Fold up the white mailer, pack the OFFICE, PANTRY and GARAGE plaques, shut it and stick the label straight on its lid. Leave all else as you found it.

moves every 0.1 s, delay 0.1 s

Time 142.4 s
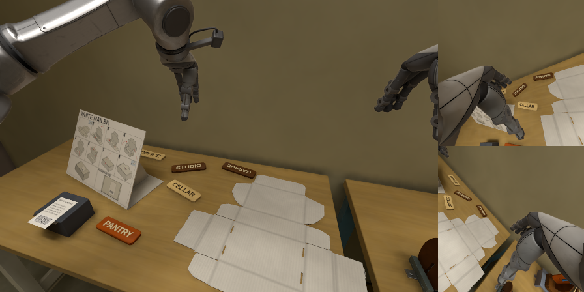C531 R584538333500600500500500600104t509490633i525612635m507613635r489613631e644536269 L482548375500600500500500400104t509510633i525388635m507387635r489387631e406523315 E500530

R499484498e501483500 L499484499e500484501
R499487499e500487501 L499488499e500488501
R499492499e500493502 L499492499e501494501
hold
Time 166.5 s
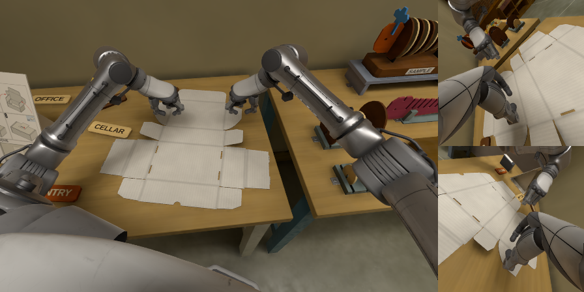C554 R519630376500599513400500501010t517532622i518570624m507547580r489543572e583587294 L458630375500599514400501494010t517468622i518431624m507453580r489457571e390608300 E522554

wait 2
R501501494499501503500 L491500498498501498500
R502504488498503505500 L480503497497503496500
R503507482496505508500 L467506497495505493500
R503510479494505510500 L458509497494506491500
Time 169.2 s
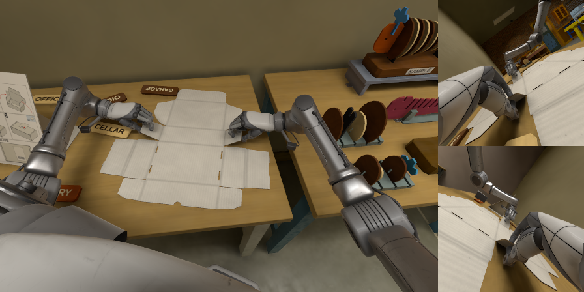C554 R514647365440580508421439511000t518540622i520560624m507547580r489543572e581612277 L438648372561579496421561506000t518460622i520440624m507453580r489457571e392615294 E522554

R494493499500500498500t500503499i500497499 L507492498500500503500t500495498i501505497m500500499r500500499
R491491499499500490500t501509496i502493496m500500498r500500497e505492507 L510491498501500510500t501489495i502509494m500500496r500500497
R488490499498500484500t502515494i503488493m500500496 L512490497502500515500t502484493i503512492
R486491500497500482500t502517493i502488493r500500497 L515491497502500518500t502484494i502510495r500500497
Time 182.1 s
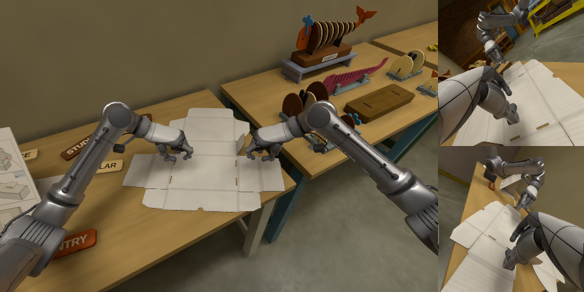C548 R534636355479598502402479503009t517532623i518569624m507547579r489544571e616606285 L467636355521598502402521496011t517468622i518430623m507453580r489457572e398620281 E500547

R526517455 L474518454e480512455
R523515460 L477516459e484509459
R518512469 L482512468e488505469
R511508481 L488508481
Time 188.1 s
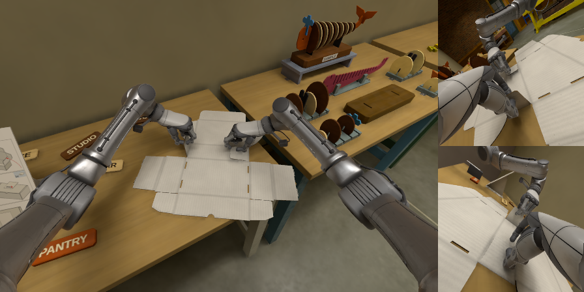C548 R514653384463593501407463503007t517535621i518569624m507547581r489544571e586607304 L470645385517599501402517497000t518458622i520444622m507452568r489455561e414607304 E500547

Rt499495502 Lt504472485
R500502500t499494503 L502501499500500500500t504472485
R501503504500498500500 L502501499500498500500t504472485
R502503507500495500500t499494503 L503501499500496500500t504472485
R502503509500494500500t499493503 L503501500500494499500t504472485
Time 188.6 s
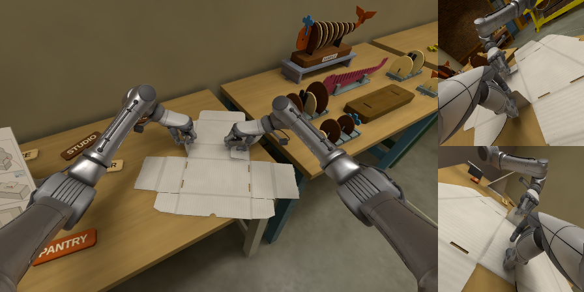C548 R515653386463593500407463502008t517534621i518569624m507547581r489544571e585606306 L470645385517599501402517495000t518458622i520444622m507451567r489453560e414607304 E500547

R501503508500494500500 L503501499500495499500t504472485
R500503504t499492503 L502501499500497499500t504472485
R500501501 Lt504472485i505522485
R500489500500505498500 Lt504472485
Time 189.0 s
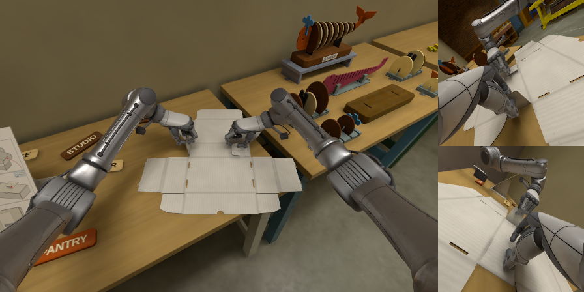C548 R515652388463593498407463496009t517533621i518569624m507547581r489544571e579600311 L471645385517598502402518489000t518458622i520444622m507451567r489453560e414609302 E500547

R501475500500509495500t499493503 L501501499500500500500t504472485
R509467498501506494500 Lt504472485
R517470498501502493500t500501500e520486502 Lt504472485
R528483498500500492500t501505498 Lt504472485
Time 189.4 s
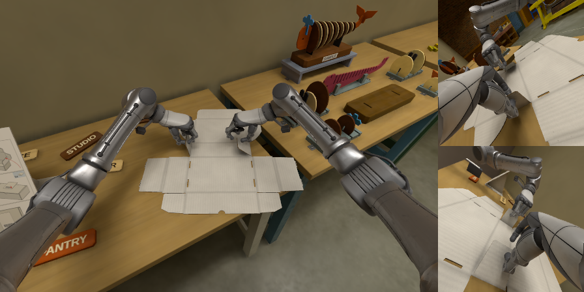C548 R518643388470596501405470503016t515526624i518569624m507547581r489544571e586601309 L471645385517598502402518488000t518458622i520444622m507451567r489453560e413609301 E500547

R534493499499500492500 L500501498t503472485
R524498499t501504499 Lt503472485
R509498499 Lt503472485
Lt503472485
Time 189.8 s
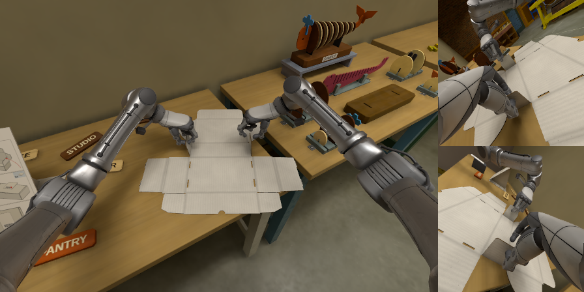C548 R529640388479598501402479503011t516531623i518569624m507547581r489544571e593596308 L471645385517598502402518488000t518458622i520444622m507451567r489453560e413609301 E500547

Lt503472485
Lt503472485
Lt503472485
Lt503472485
R500496498 Lt502484493i503513493
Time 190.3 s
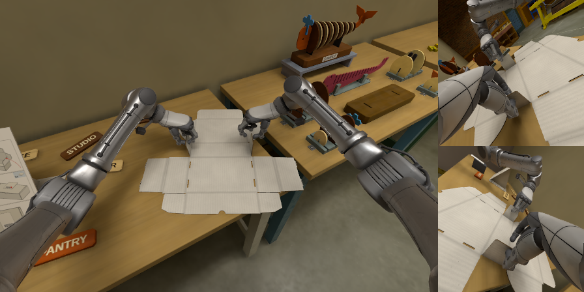C548 R529640388479598501402479503010t517532623i518569624m507547581r489544571e594596308 L471645385517598502402518488000t518458622i520444622m507451567r489453560e413609301 E500547

R502490496 Lt500498499i500501499
R505484491 Lt500501500i500499500
R508480483
R509483476 L500496498t500501500i500499500
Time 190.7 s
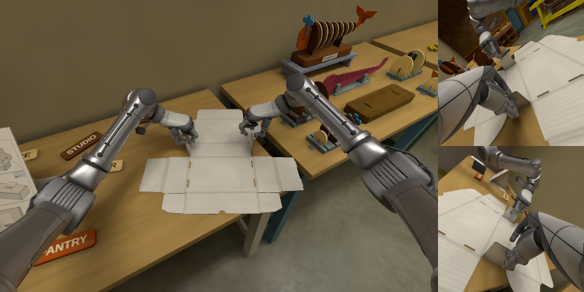C548 R530636387479598501402479503010t517532623i518569624m507547581r489544571e596596307 L471645385517598502402518488000t518459622i520444622m507451567r489453560e413609301 E500547

R510491470 L500487497500501500500t500501500i500499500
R511497467500499500500 L500476494t499504500i499496500
R511500466 L498466489500502499500t499508500i499490501m500501505r500502505
R510501466 L496468480500503498500t499508500i499490501m500502508r500501506
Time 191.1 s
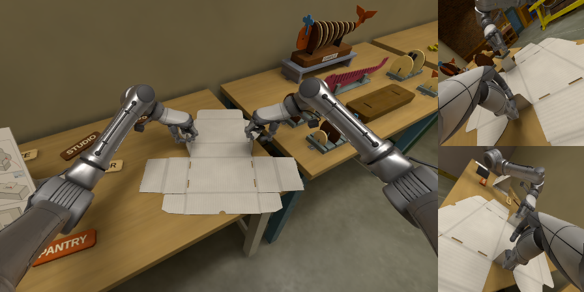C548 R534632375479598501402479503010t517532623i518569624m507547581r489544571e607599299 L471640384517598502402518489000t518461622i520441622m507451567r489453560e412608301 E500547

R510502466 L493482468500503498500t499504500i499493501m500502508r500501506
R511505467 L490495459500503499500m499500506r500501505
R511508468 L489501456500502499500m499500505r500502504
R510510468 L489505456499502499500m500500502r500501503
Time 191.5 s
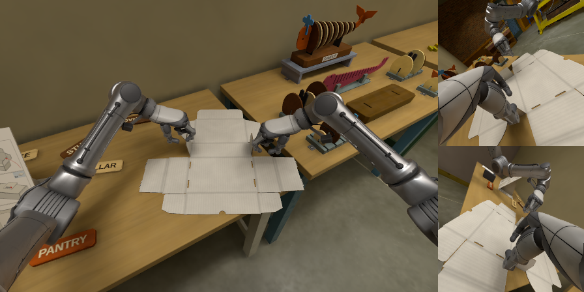C548 R539633361479598502402479503010t517532623i518569624m507547581r489544571e616602288 L469632372519598502402519493010t517468622i518431624m507453577r489455568e404611295 E500547

R511512469 L489510456499502499500m500500502
R511514470 L487514458r500500501e486518465
R511514470 L486517459499501499500
R511513470 L486518460
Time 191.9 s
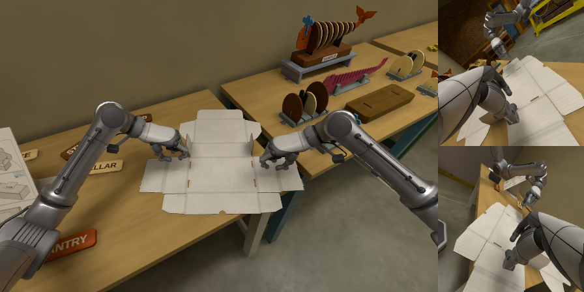C548 R543638349479598501402479503010t517532623i518569624m507547581r489544571e624605277 L464635354520598502402520495010t517468622i518430624m507453580r489456571e396619280 E500547

R511513470 L486518460
R509516472 L487520461
R507521476 L488524465
R504523483 L492526473
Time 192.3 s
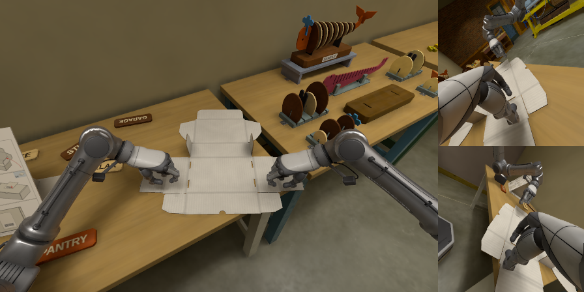C548 R548645337479598501402479503010t517532623i518569624m507547581r489544571e629607265 L458643338521598502402521496010t517468622i518430624m507453580r489456571e390625263 E500547

R501521491 L497525486
R499517498 L501520496e507507493
R498513500 L502515500
R498508499 L502509499
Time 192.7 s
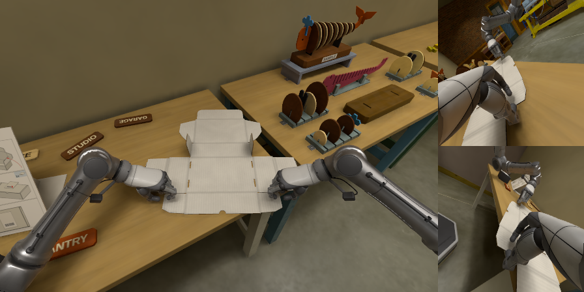C548 R549654332479598501402479503010t517532623i518569624m507547581r489544571e629610260 L457654331521598501402521496010t517468622i518430624m507453580r489456571e390628255 E500547

R499503498 L501503499
L500502498
hold
R500500500
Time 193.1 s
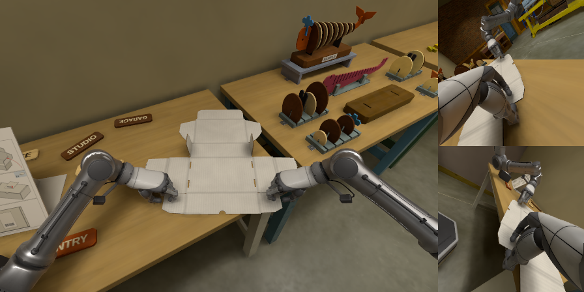C548 R548656332479598501402479503010t517532623i518569624m507547581r489544571e628611260 L457656331521598501402521496010t517467621i518430624m507453580r489456571e391629254 E500547

L501502499
R499500498i499501500 L503501498t500501501
R497500498 L505501497
R496499498 L506502497
R495499499 L506502498t500501502
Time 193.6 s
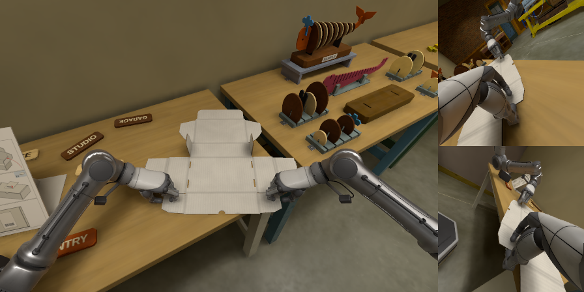C548 R548656332479598501402479503010t517532623i518570623m507547581r489544571e628612260 L458656331520598501402520496011t517468622i518430624m507453580r489456571e391629254 E500547

R494499499 L507502499
R496498500500500503500 L506500499500500496500
R498495500500500509500t500502499 L503497499500500490500t500498501
R500491500500500514500 L500494499501500485500t501495500
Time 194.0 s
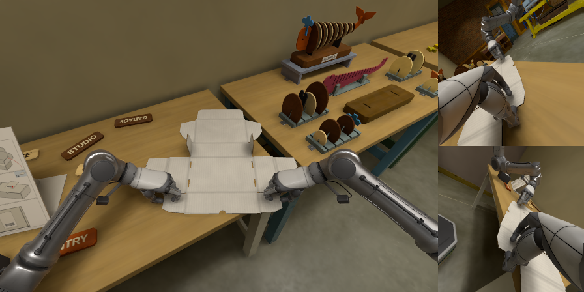C548 R546656332476597501403476503014t516529623i518570624m507547581r489544571e627612260 L460655331523597501403523496015t516473623i518430624m507453580r489456571e392629255 E500547

R501489499500500514500t501505498i500499500 L500492499501500485500
R499488498500500509500t501506498 L501489499t501492499
R495487498500500499500t501507499 L504486499500500501500t502492498
R492486499500500491500t501507499 L508485499500500509500t502491498
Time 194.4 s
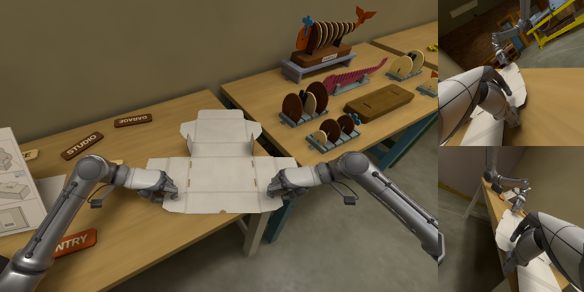C548 R546651332462593501408462503013t516528622i518570624m507547581r489544571e627613256 L460651331537593502407537495015t516473624i518430624m507453580r489456571e392630251 E500547

R489485499500499486500t501508499 L512485499499500513500t502490497
R486485499500499484500 L514485499499501515500t502489497
R484486499499500484500t502509499 L516486500499501516500t502488497e507494529
R484489499499500485500t502510499 L517488500499500515500t502488497
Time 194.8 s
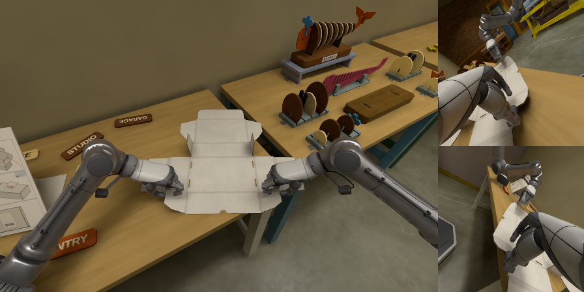C548 R543645332482598500402482502013t516529622i518569624m507547581r489544571e629608264 L463645331518598501402518496014t516472623i518430624m507453580r489456571e390627259 E500547

R485492499500500486500 L516491499500500513500
Rt502509499 Lt502489498
R502504498500500504500 L498504499500500497500t502490498
R511511498500500512500t501507499 L489510498500500489500
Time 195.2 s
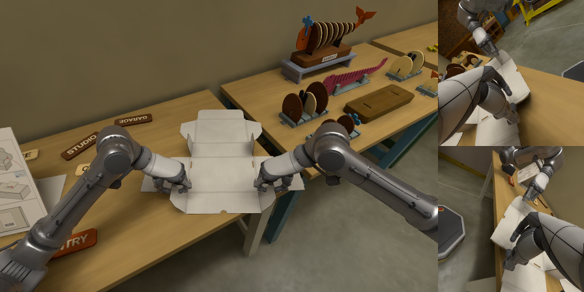C548 R539642332497600500400497502009t517532622i518569624m507547581r489544571e626605273 L467642331503600501400503495009t517467621i518430624m507453580r489456571e393625268 E500547

R514515498500500514500t501507500 L487514498500500486500
R511515498500500514500 L489514498501500486500t501494500
R509514499500500512500 L491514499500500487500t501495501
R508512499500500510500t501507500 L491512499500500489500
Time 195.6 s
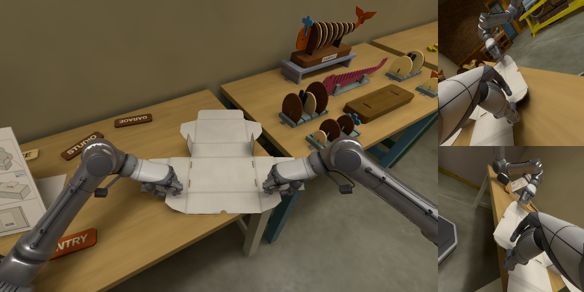C548 R545646332478598500402478502009t517532622i518569624m507547581r489544571e629607265 L461646331522598501402522495008t517466621i518430624m507453580r489456571e390627259 E500547

R509510499500500509500t501506500 L490509499500500491500
R508506499500500507500 L491505499501500494500t501495500
Lt500498500
R502499499t500499500 L498500499500500499500t500502501
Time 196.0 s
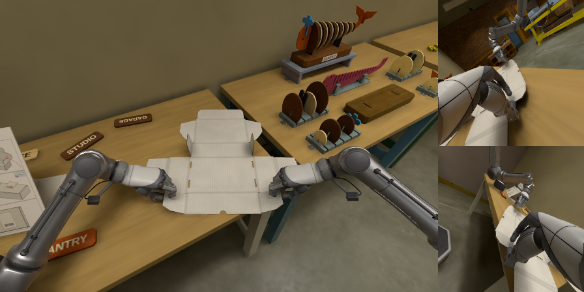C548 R548650332468595500405468502004t518538622i518569624m507547581r489544571e630609259 L458650331532595502405532495004t518462622i518430624m507453580r489456571e389628252 E500547

Rt499495500 Lt499505501
Rt499494500 L500499499t499506500
hold
hold
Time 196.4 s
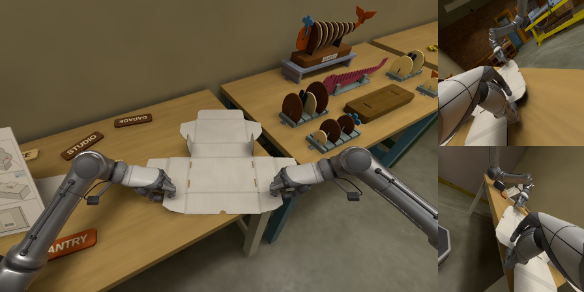C548 R548650332468595500405468502009t517533622i518569624m507547581r489544571e630609258 L458650331533594501406533495009t517467622i518430624m507453580r489456571e389628252 E500547

L500499500
hold
hold
hold
R500506499501500504500 L500506499500500496500
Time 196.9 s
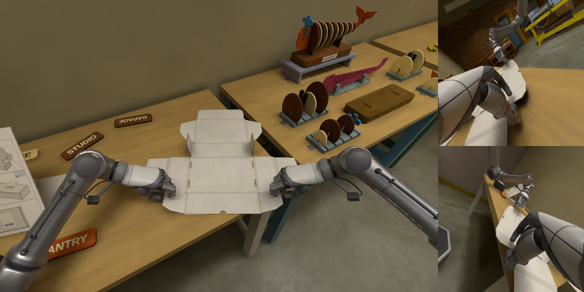C548 R548650332468595500405468502010t517532622i518569624m507547581r489544571e630609258 L458650331533594501406533495010t517468622i518430624m507453580r489456571e389628252 E500547

R500512498501501508500 L502512499501500493500
R495511498500501508500 L507510499501500493500
R489504499500500506500 L512503499500500494500
R487499500500500506500 L512499500500500493500
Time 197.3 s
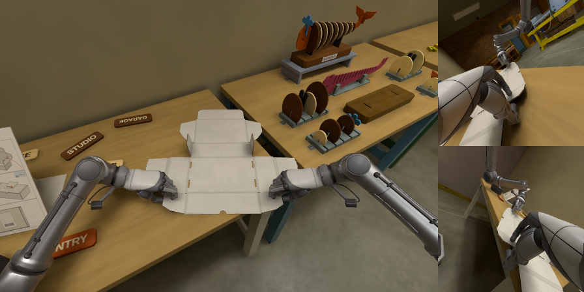C548 R546653332459591501409459503010t517532622i518569624m507547581r489544571e628613256 L461653331541591502409541496010t517468622i518430624m507453580r489456571e391630250 E500547

R490497500500500507500 L509498500501500492500
R495497499500500506500 L505498499
L501498498500500498500
L500499499
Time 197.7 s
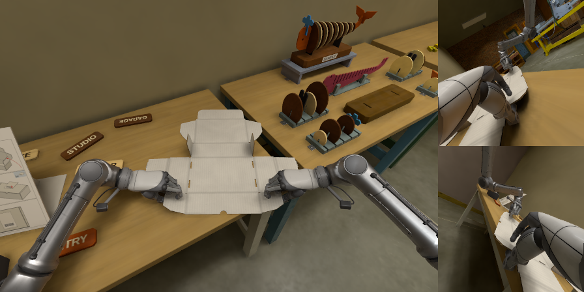C548 R543653332451587501413451503010t517532622i518569624m507547581r489544571e626616255 L464652331548588502412548496010t517468622i518430624m507453580r489456571e394632250 E500547

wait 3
L499499499
hold
L499500499
hold
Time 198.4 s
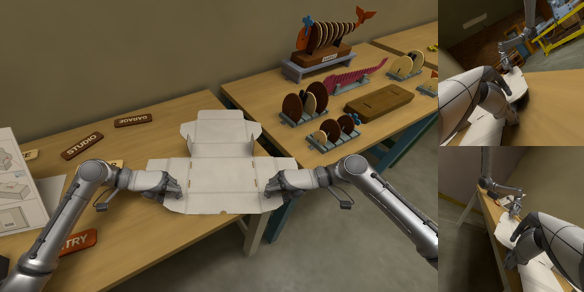C548 R543653332451587501413451503010t517532622i518569624m507547581r489544571e625616255 L464652331548587502413548496010t517468622i518430624m507453580r489456571e394632250 E500547

hold
hold
R500499500501500503500t500503500i500496500 L500498500500500497500t500497500i500504500
R501497501501500506500t501505500i501495500 L501497500500500494500t501496500i501505500
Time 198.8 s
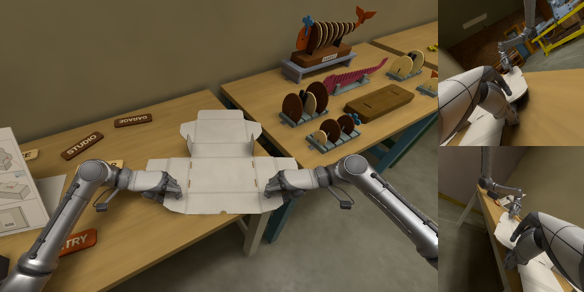C548 R543652332451587501413451502010t517532622i518569624m507547581r489544571e625616255 L464653331549587502413549496010t517468622i518431624m507453580r489456571e394632250 E500547

R501496500500500507500i501495500 L501497499501500493500t501496500i501505500
R500497499500499507500t501505500i501495500 L501496499501500493500t501495500i501505500
R498496499500499507500t501505500i501495500 L502496499500500493500i500505500
R498496499500500507500t501505500i500495500 L502496499500500493500t501495500i500505500
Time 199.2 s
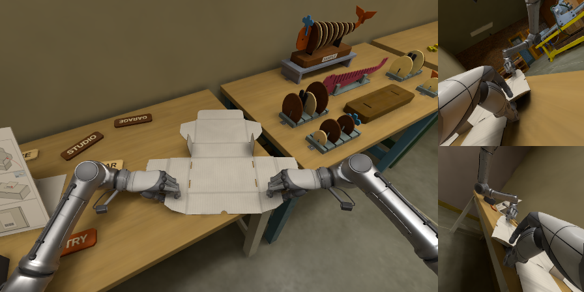C548 R543651332442582501418442501001t518538622i519563624m507547580r489544571e624618254 L465651331557582503418557496002t517463622i519437624m507453580r489456571e396633249 E500547

R497495499500500506500t500499500i500495500 L502495499500500494500t500501500i500505500
R496495499t500498500i500495500e499500502 L503494499500500496500i501506500
R494493499500500497500t500503499i500498498m500500499 L506493499500500503500t500497499i500502498
R491491499500500490500t501511497i501494495m500500497r500500498 L509492500500500510500t501490497i501506495m500500498r500500498
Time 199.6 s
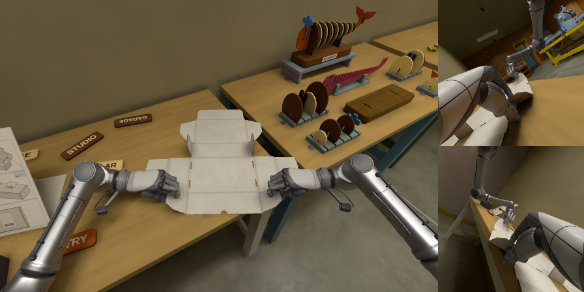C548 R541649332437578501422437502000t518538622i519557624m507547580r489544571e622619254 L466649331563578502422563496000t517463622i520443624m507453580r489456571e397634248 E500547

R488491499500500484500t502517494i503488492m500500496r500500497 L512491499500500515500t502483494i503511492m500500496r500500497
R485492499500500482500t502520491i503486491r500500497 L514492499499500518500t502481492i503514491r500500497e498494517
R483493498500500481500t502520492i503488493m500500497r500500497 L516493499499500519500t502481493i500512493m500500497r500500497e502495522
R483494499500500483500t502520492m500500497r500500497 L517494499499500517500t502480492m500500497r500500497
